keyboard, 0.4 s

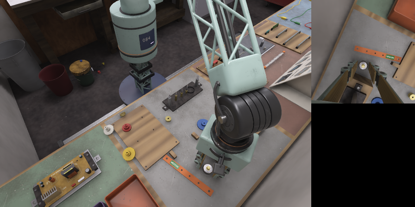R 158 619 191, 0 100 0, -84 -1 55, 47. Camera 648, -3 79 61, 100 4 0

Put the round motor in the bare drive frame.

> x40
